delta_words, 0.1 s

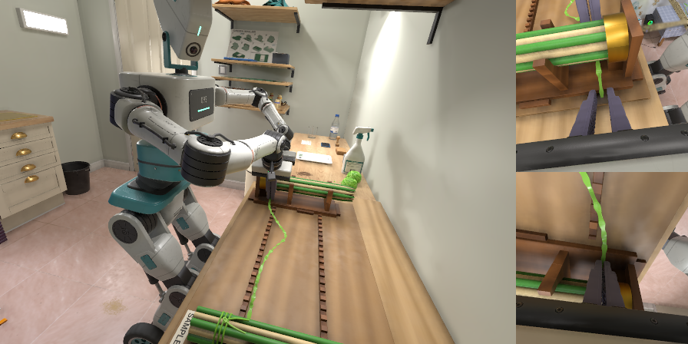R 83 421 815, 9 91 41, -98 0 21, 3. L 105 435 915, -15 75 -65, -98 0 22, 20. Base. Camera 467, 3 38 93, 100 -8 0

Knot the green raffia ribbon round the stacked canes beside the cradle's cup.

R right 0 close 3 L right 0 close 20 B500500500
